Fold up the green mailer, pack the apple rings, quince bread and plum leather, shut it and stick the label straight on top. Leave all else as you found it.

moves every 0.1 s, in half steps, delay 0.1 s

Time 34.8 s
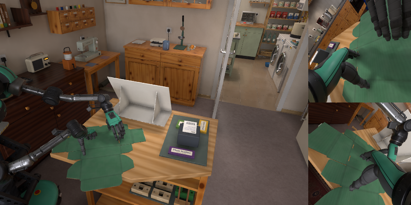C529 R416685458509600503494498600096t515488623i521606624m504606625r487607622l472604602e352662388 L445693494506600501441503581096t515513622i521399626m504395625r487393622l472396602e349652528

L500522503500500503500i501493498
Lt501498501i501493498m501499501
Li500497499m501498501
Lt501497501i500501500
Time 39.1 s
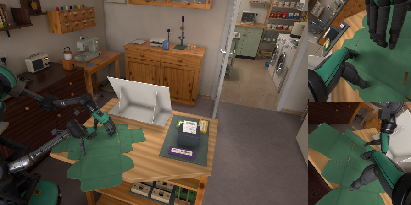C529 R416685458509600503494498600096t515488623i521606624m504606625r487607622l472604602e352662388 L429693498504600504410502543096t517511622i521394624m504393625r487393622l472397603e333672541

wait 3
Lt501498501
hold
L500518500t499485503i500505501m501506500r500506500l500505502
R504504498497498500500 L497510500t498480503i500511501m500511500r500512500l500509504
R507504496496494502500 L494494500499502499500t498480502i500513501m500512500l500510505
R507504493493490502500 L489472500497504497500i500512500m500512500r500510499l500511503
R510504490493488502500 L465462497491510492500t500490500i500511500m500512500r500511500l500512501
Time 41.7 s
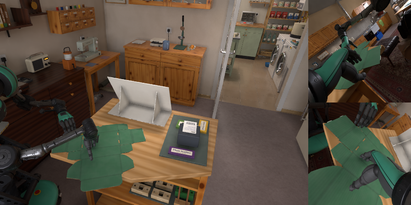C529 R423689450506599485464516592096t515488623i521606624m505606624r487607622l472604602e360652398 L378692488530585456451553569043t515482624i521424625m504424625r487423622l472421609e280685561

hold
Rm499502501
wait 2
L503504503
hold
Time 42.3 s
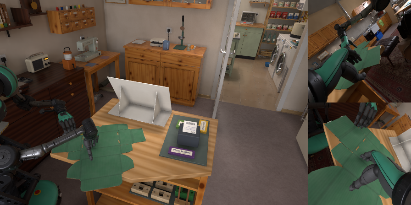C529 R422689450506599486464516592096t515488623i521606624m504605625r487607622l472604602e360652398 L378692488530585456451553569043t515482624i521424625m504424625r487423622l472421609e280685561

Rm499503501
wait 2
Rm499503500 L503502497
L505500494
Rm499504500 L509498487
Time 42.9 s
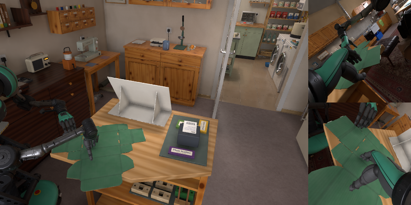C529 R422689450506599486464515592096t515488623i521606624m504606626r487607622l472604602e360652398 L378692488530585456451553569043t515482624i521424625m504424625r487423622l472421609e280685561

Rm499504500 L512496481
L509496473500498500500
L503496467500494500500
Rm499504499 L494498459500490500500
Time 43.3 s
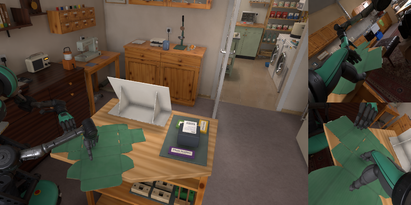C529 R422689450506599486464516592096t515488623i521606624m504606626r487607622l472604602e360652398 L380691485530585456451553569043t515482624i521424625m504424625r487423622l472421609e284686559

L487500452500486500500
L484502447500484500500t501497500
L486502448499484499500t501496500
Rm500500501 L490502452499484499500t502496500
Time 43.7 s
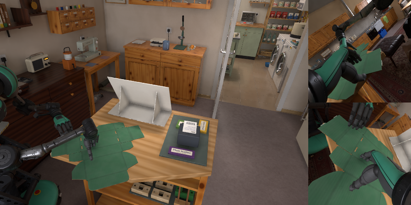C529 R422689451506599486464516592096t515488623i521606624m503609624r487607622l472604602e360652398 L378690476533585460445552565046t514485624i521424625m504424625r487423622l472421609e282690553

L494502456500486500500t502495500
Rm500499501 L496502466500490500500
Rm500499501 L499502477500494500500
Lt502496500
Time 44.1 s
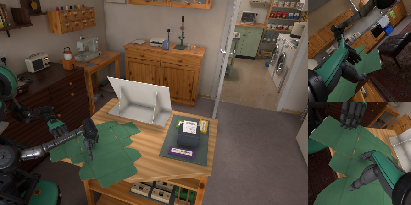C529 R422689451506599486464516592096t515488623i521606624m504608625r487607622l472604602e360652398 L376690467537585463439553559044t515483624i521424625m504424625r487423622l472421609e279694542

Rm500499501
Rm500499501
Rm500498501
L503506497
R501512499 L505506491500498500500
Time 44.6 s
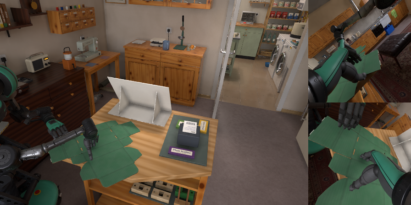C529 R422689451506599486464516592096t515488623i521606624m504608625r487607622l472604602e360652398 L376690466538585463438553559044t515483624i521424625m504424625r487423622l472421609e279695540

R501510499m500498502 L508508483500494500500
L512508467499490499500t502495500
L514510453499486499500t502493500e500512442
R501512496 L515510443499484499500t502489500e507510443
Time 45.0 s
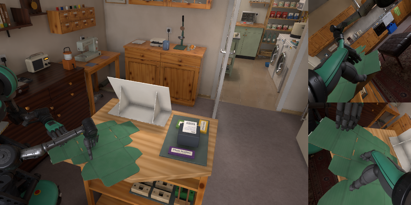C529 R422689451506599485464516592096t515488623i521606624m504605626r487607622l472604602e360652398 L377690462540585466435553555052t514491625i521424625m504424625r487423622l472421609e278696536

Rm501501500 L515514437497484500500t504483500e511508447
L522518433497484500500t507477500e515504449
R506514497m501502499 L529522431497484497500t512471500e518502451
R507512498m501503499 L534524428496486496500t519463500e521500454
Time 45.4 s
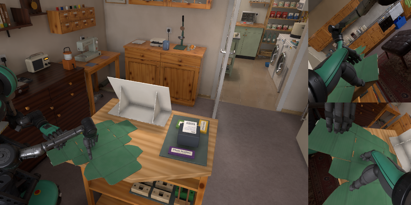C529 R422688451507599484464517592096t515488623i521606624m504604626r487607622l472604602e360652398 L378688453542586473428550548066t500505622i521424625m504424625r487423622l472421609e280698525

R507512498 L541528426493486496500t525455499e524500457
R510512498m500503499 L549532425490486493500t528449500e527498462
R511512497 L556536426488488492500t532441499e530496468
R510510490501500501500m500502500 L507508501501504501500t536437501e496500504
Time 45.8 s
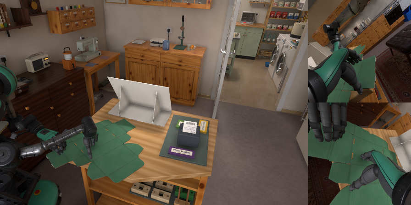C529 R421689453507598484464518592096t515488623i521606624m505606625r487607622l472604602e360652399 L381689445543588481421547540081t489520614i521424625m504424625r487423622l472421609e286697515

L496506521t542433505e479504522
Lt530437495e481504526
Rm499497501 L507512498491502492500t499500499
Rm497494502 Lt487520506
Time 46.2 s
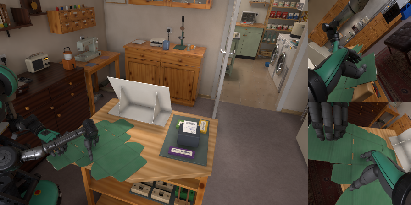C529 R423689450506599486464515592096t515488623i521606624m506611624r487607622l472604602e360652398 L382689445541589481422545543020t531459618i521424625m504424625r487423622l472421609e286697515

Rm497494502 Lt486523506
Rm498495501 Lt491514502
Rm498496501
hold
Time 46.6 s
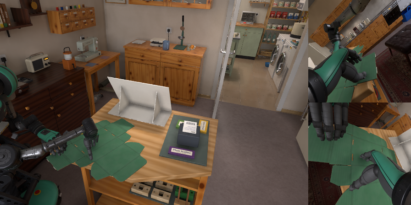C529 R422689451506599485464516592096t515488623i521606624m504608625r487607622l472604602e360652399 L381689446542588480422547542042t516481624i521424625m504424625r487423622l472421609e285697516

Rm498495501
Lt499502501
R503506500 Lt499506501i500495500m500495500r500496500l500496500
R503502500 L503500500t499514500i500490500m500490500r500490500l500490500e513500507
R500496497 L503496500t499522499i500485500m500485500r500485500l501490499e522498512
R494490495m500498501 L500492500t499529498i500484500m500483500r500484500l501490497e523498513
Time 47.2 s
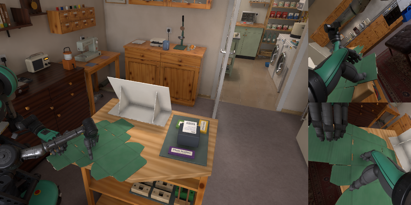C529 R423689451506599485464516592096t515488623i521606624m503605625r487607622l472604602e360652399 L381689446543588480422547542050t515484624i521419625m504419625r487418622l472415610e286697516

R486488492m501501500 L496488499t500531495i500486501m500483500r500487499l500490496e524498509
R480494489m501503499 L493488496502502504500t500529492i500486499m500485500r500489500l499485493e527498509
R481504488m501503499 L493490493500504506500t501515495m500491500r500492500e530496506
R488512492 L491492492502504507500t500497502r500494500l499493496e528494505
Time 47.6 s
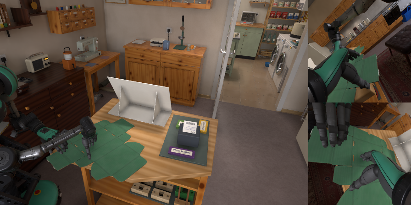C529 R420687449506599484464517592096t515488623i521606624m503605626r487607622l472604602e359653396 L381686446542589480422546542096t515518620i521398626m504398626r487400622l473402606e290697519

R496516496 L488498492502504507500t500491504r500496500e527496506
R500514500 L490500490502504507500t500491504e527494506
L490502490502504507500e526494505
L490500490502504507500e526494505
